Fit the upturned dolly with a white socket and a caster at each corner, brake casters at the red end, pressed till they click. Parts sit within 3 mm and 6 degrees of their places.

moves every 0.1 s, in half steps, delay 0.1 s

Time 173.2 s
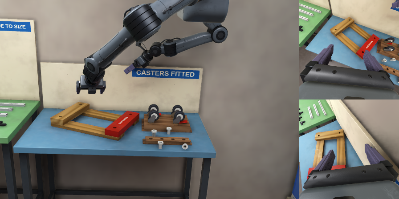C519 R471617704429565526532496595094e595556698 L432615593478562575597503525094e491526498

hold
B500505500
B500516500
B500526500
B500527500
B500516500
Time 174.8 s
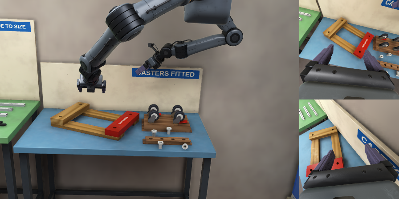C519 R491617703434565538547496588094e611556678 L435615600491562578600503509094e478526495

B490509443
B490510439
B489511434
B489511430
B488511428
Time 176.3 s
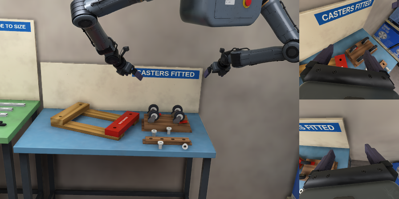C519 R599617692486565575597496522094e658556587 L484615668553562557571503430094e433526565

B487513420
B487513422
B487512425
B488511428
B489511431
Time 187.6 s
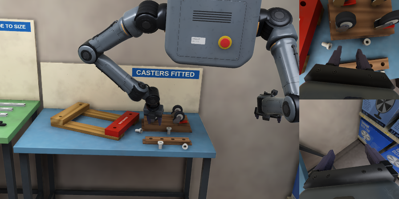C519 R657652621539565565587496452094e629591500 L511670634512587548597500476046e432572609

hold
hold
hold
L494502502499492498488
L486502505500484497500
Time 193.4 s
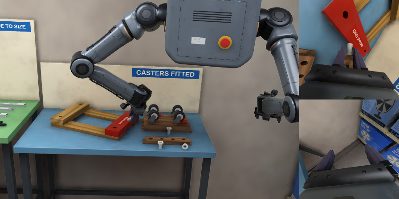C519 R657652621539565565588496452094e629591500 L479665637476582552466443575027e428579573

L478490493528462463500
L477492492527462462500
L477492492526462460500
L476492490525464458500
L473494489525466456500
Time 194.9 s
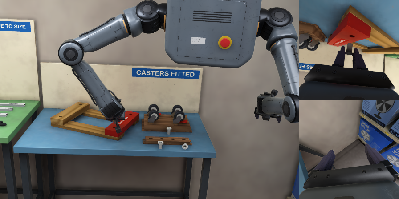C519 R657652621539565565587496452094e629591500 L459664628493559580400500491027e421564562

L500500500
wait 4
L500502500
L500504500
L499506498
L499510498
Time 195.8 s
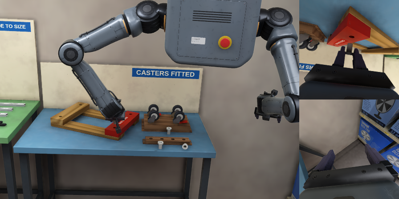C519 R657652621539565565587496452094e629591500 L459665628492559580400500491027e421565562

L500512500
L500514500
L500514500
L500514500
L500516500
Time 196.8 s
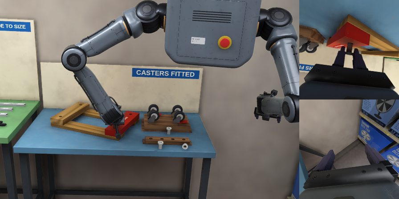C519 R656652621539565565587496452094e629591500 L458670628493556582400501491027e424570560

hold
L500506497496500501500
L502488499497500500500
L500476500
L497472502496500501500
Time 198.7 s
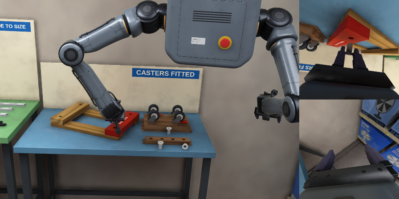C519 R657652621539565565587496452094e629591500 L458666627492560580400500490027e421565562

L500512500
L500512500
L500514500
L500518500
L500518497
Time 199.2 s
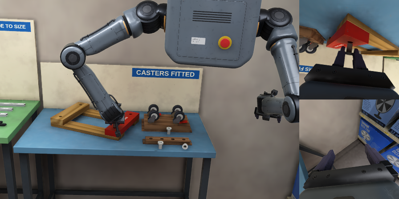C519 R657652621539565565587496452094e629591500 L458670627492559580400500490027e423568561

L502520496
L503516498
hold
hold
L500502497497500500510
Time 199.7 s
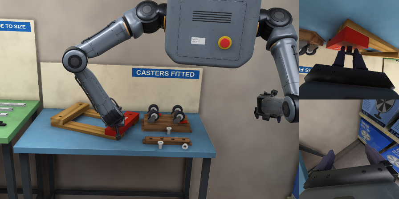C519 R657652621539565565587496452094e629591500 L458672627492558581400500490027e424571559

L500500500500500500500
hold
hold
L498498501494500499500
L500496500487500499500
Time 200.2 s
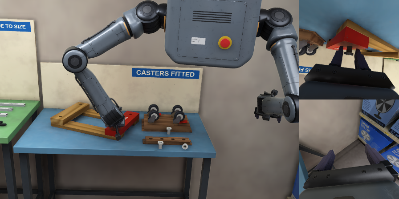C519 R657652621539565565587496452094e629591500 L459673627492559581400500490037e424571559

L498492501479500498500
L500492503472500495500
L500490503468500496500
L501490502466500497500
L501492502466500497500
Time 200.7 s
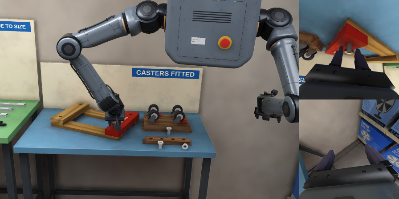C519 R657652621539565565587496452094e629591500 L458670627494576564400500490037e418560569

L501492502468500496500
L502494499468500496500
L500494500466502497500
L500496500466502497500
L500498500466500497500
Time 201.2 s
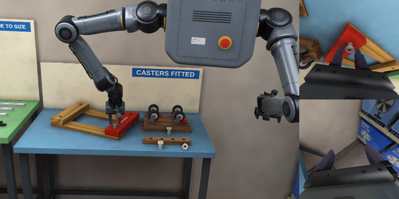C519 R657652621539565565587496452094e629591500 L459668628496592538400500491037e413545584

L500500497466500497500
L500500497466500497500
L500500497468500496500
L500502500471500496500
L502502499479500498500
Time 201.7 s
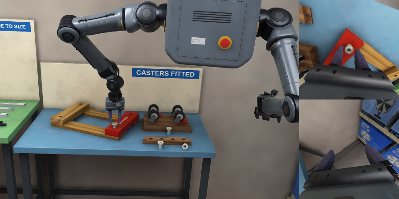C519 R657652621539565565587496452094e629591500 L458668627499600509400500491037e414545588

L503502498486500498500
hold
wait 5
L500500500500500500473
hold
hold
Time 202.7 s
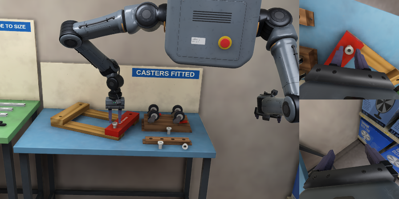C519 R657652621539565565587496452094e629591500 L459668627500600500400500491037e415550588

hold
hold
hold
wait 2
L500502500
L498508501
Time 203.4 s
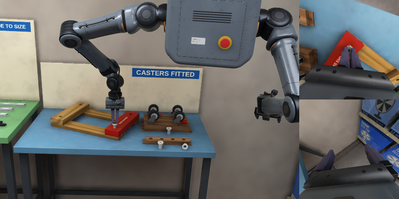C519 R657652621539565565587496452094e629591500 L459668627500600500400500491010e415550588

L498516501
L502518499
L502522496
L502530496
L502530496
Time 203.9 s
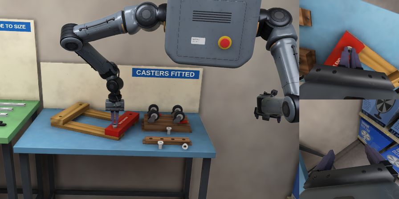C519 R657652621539565565587496452094e629591500 L458672627500600501400500491010e416554587

L502526496
L503520493
L503518493
hold
hold
L504500495500500500536
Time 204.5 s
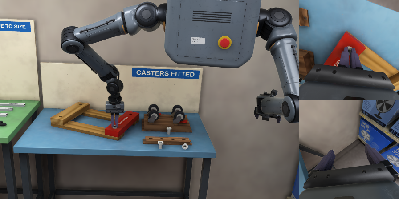C519 R656652621539565565587496452094e629591500 L458675627500600500400500491010e417557586

L509480496502500499500
L533466492507500500500
L556464485510502500500
L583474476514504500500
L598484473519506499500
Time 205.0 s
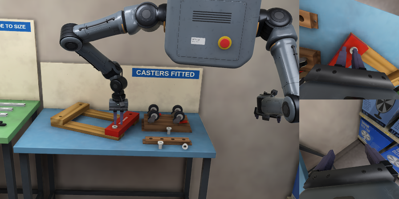C519 R657652621539565565587496452094e629591500 L465669625500600504400500491028e416553586

L603492472523508498500
L598496476528508498500
L580498478526506499500e517544444
L560500485522504500500
L549502490519504499500
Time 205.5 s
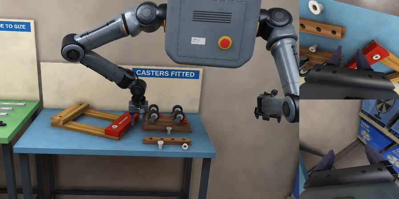C519 R657652621539565565587496452094e629591500 L491666618502597526400503498046e419564576

L549500490522506500500e535556449
L554502487524506500500e556574427
L559504483524506500500e570576415
L563502485527506501500e579570421
L576502483533508502500
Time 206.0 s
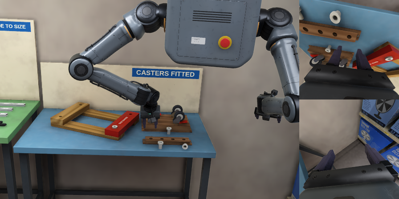C519 R657652621539565565587496452094e629591500 L506667614505590544400504503046e431581560

L592506477536510502500
L601508473534508500500
L601510473530506498500
L597514474524506500500
L588516475519506499500
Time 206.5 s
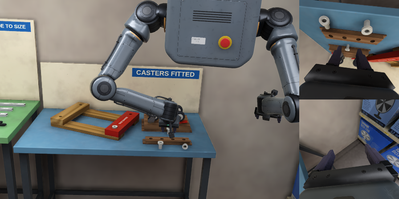C519 R657652621539565565587496452094e629591500 L531668608509573568401502511046e457596544

L573518478512504499500e566524490
L553518482507502500500
L535512490504502499500
L520508493503500500500
hold
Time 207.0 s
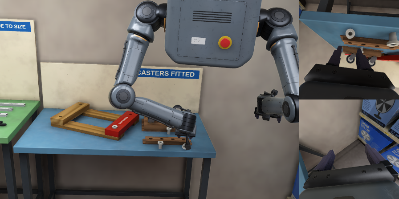C519 R657652621539565565587496452094e629591500 L549673602511565575401500514046e474602540

hold
hold
hold
hold
L500508500
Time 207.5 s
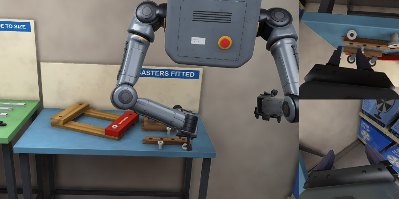C519 R657652621539565565587496452094e629591500 L550673602510564576401500514046e475602540

L499518498
L497532500502498499500
L499542498
L502542499
L499538498
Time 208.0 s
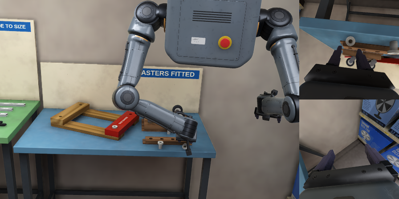C519 R657652621539565565587496452094e629591500 L550680602510564576401500513046e477603540

L498528501
L500516500
L500508500
hold
L500500500
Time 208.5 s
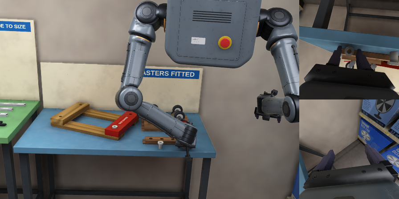C519 R657652621539565565587496452094e629591500 L549686602510564576401500513046e480604541

hold
L500500500498500501460
L500500500498500501460
L500500500500500500460
hold
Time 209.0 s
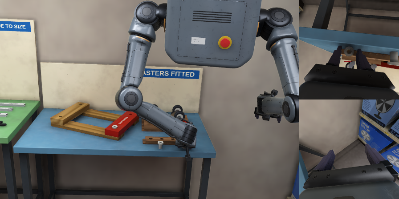C519 R657652621539565565587496452094e629591500 L549686602510564576401500513046e480604541

L500500500500500500460
hold
L500498500
L500488500
L498476501
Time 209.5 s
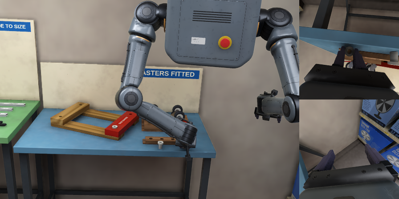C519 R657652621539565565587496452094e629591500 L549686602510564576401500513027e480604541

L491462509501504504500
L481450518501508512500e464494511
L462444536499516523500e446494523
L445446553498524533500e435492533
L438450561499532540500
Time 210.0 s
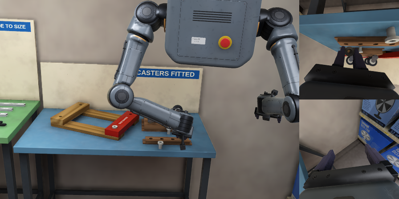C519 R657652621539565565588496452094e629591500 L543673608509566574403487523027e471603543

L438456558498536546500
L443466555499538547500
L449472550498540546500
L453474545496542547500
L457478540496542547500
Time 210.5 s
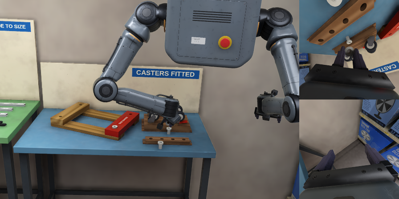C519 R657652621539565565588496452094e629591500 L528663623506571570431452554027e455599554

L460480537495540545500
L461482535495542545500
L462482536494544543500e464484547
L461482535494544543500e466482548
L462482534494544543500e468478545
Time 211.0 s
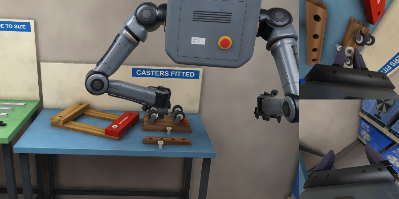C519 R657652621539565565588496452094e629591500 L516658633501576565484436575027e445595565

L464482532493544542500
L464482535491544540500
L462484536491546540500
L460484537490548538500
L459488539490546538500
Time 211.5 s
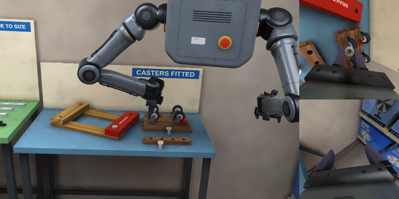C519 R657652621539565565587496452094e629591500 L506653642497581559541447574027e435587578

L457492540491544536500e455440519
L460494540490542531500e466454490
L455502541489542530500e483480468
L448514544489544530500e495496472
L444526546489544530500e499500498
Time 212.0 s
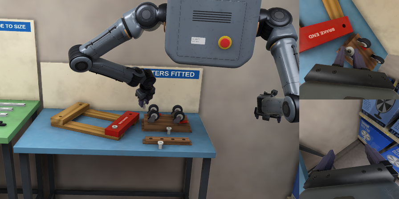C519 R657652621539565565588496452094e629591500 L493652655494584554582474551027e425575580

L443538552489540530500e502502520
L448544548491536526500
L462546536493528517500
L473540524495518511500
L486526515497510507500
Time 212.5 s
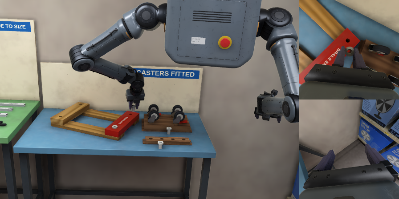C519 R657652621539565565587496452094e629591500 L480663667491587549597497523027e426575584

L493514507498506504500
L497506502
hold
hold
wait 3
L499502508
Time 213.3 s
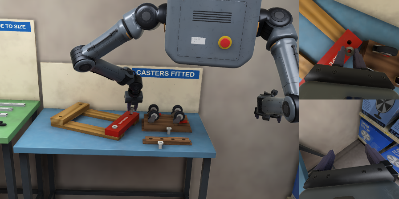C519 R657652621539565565587496452094e629591500 L479665668491587548598500519027e427576585

L497502517
L495504528497500500500
L493508532
L493510529497500500500
L496510522
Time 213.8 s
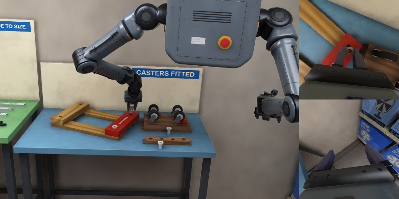C519 R657652621539565565587496452094e629591500 L477667673491588547598500519027e429578588

L499512513
L498514504
L500514500
L500516500
L500518497
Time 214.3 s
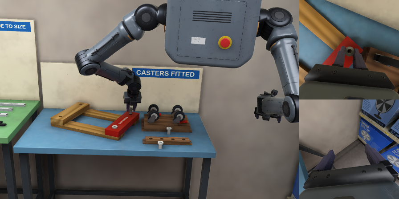C519 R657652621539565565587496452094e629591500 L477670677491588546598500519027e431581589

L498520494
L498516494498500501500
hold
hold
hold
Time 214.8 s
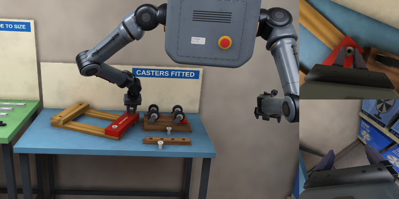C519 R657652621539565565587496452094e629591500 L477673677491588547598500519027e432582589

L499504496498500501510
L499502498500500500500
L500500500
hold
L501496502494500499500
L500494500489500498500
L500490503483500497500
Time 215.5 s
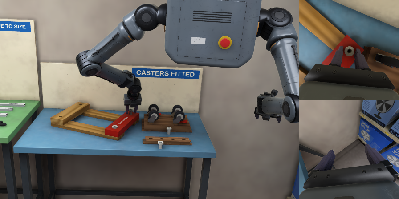C519 R657652621539565565587496452094e629591500 L477673676492589546598500519037e432582590

L500488500477500494500
L500486500472500495500e532526529
L498486501469500495500
L500490500469500495500
L500492500469500495500
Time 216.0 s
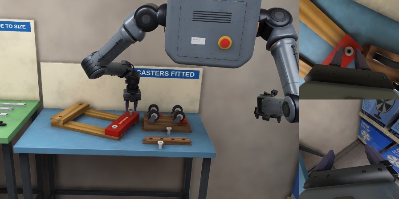C519 R657652621539565565587496452094e629591500 L477669677496597525598499519037e439587596

L502496499472500495500e530498560
L502496499476500497500e520486559
L500498500482500498500
L500500500489500498500e508488529
L500502497494500499500
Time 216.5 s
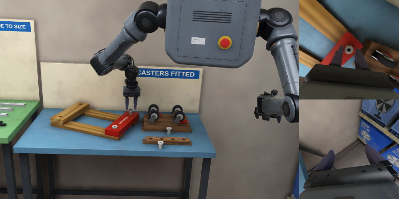C519 R657652621539565565587496452094e629591500 L477668677499600502598500519037e446586611

hold
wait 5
L500500500500500500472
hold
hold
hold
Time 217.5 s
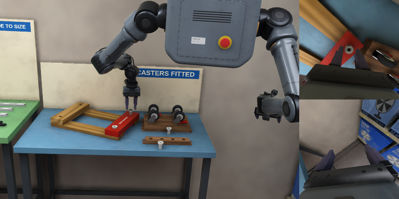C519 R657652621539565565587496452094e629591500 L477668677500600500598500519037e446585612

hold
hold
L500504500
L500512500e497496502
L500518500e495494503
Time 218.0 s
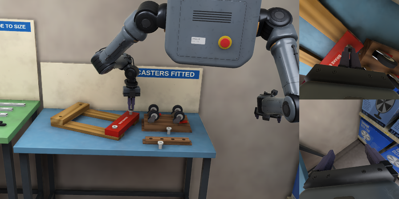C519 R657652621539565565587496452094e629591500 L477668677500600500598500519009e446585612

L499518498e497496502
L500524497e499500498
L500532497
L499534496
L500530493
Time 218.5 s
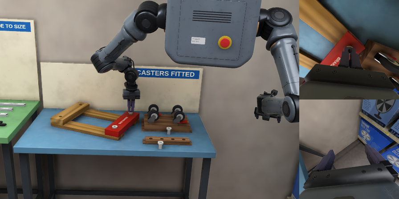C519 R657652621539565565587496452094e629591500 L477673676500600500598500519009e446584613

L500522493
hold
hold
hold
L501502494500500500536
L507480495
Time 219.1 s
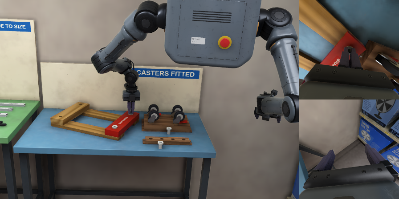C519 R657652621539565565587496452094e629591500 L477674676500600500598500519009e446585613

L524458488506502501500e478482496
L541446479510506500500e464468494
L558444464514510500500e459460494
L568440457519512499500e461454500
L572440457520514498500e467462498
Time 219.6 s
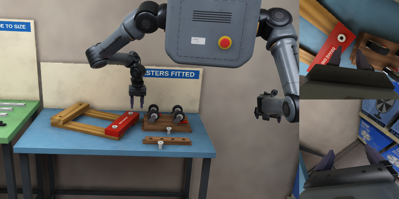C519 R657652621539565565587496452094e629591500 L487662670500600509599499514045e439579612

L572442457525516497500e479480490
L573448458529518499500
L572458460530518498500
L576474459530520498500
L576490459529520499500
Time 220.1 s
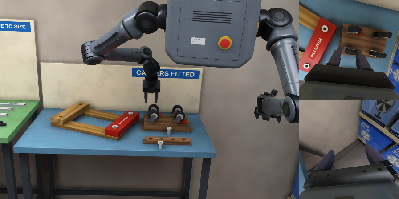C519 R657652621539565565587496452094e629591500 L508648659505594535600496497045e433574609

L560506468523514498500
L540516477516508499500
L530520484512508499500
L530522487512508499500e502494510
L527526486512506499500
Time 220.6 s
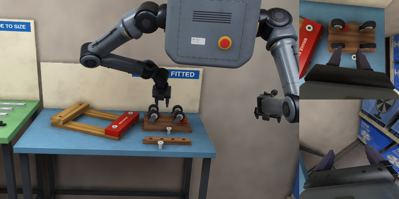C519 R657652621539565565587496452094e629591500 L522651650510587549599498485045e433576605

L527538483512506499500
L530548487512506499500
L530550487512506499500
L524550486512506499500
L519544489510504500500
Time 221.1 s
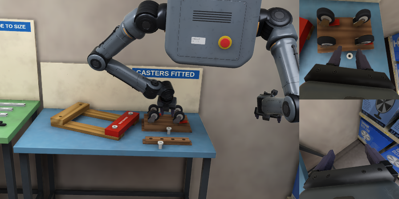C519 R657652621539565565587496452094e629591500 L530663646513581557598499479045e441581613

L514532492506502501500
L509522496503502500500
hold
hold
L500502500499496498500
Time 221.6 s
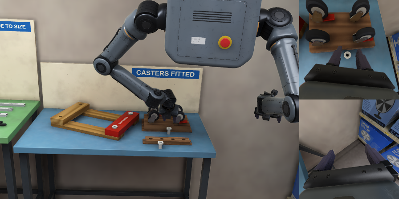C519 R657652621539565565587496452094e629591500 L532669644514579560597500476045e448586614

L502506499499490498500
L502510499500484500500
L502514499500480500500
L500520497500478500500
L499526498500478500500
